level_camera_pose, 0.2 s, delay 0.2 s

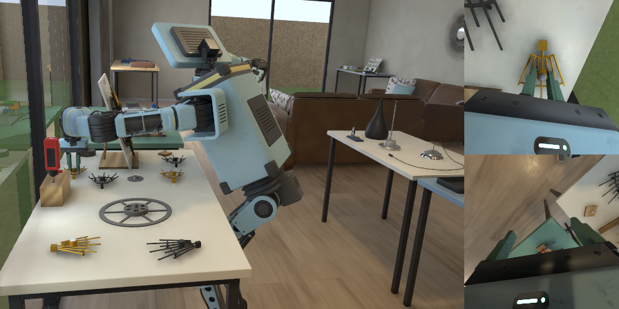R -146 341 2259, 0 100 0, -31 0 -95, 110. L -622 568 1708, 0 100 1, -99 0 -12, 21. Base. Camera 598, 1 27 96, 100 -5 0
R464585815500600500469500405110 L345642677500600501401500488021 B500500500

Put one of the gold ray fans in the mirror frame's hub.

L345639677499600501401500488000
